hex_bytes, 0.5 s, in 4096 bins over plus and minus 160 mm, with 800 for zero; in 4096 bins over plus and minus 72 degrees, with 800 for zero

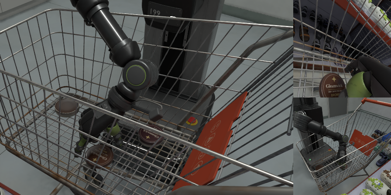R -73 552 476, 1 100 1, -92 2 -39, 61, tips 16 -2 113, 17 100 109, 6 50 71, -12 46 64, -26 44 58. Camera 1017, 5 63 78, 100 -8 0

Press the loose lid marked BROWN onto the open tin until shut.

8048098CF80080080044E800800800800800800800800800800800800800800800
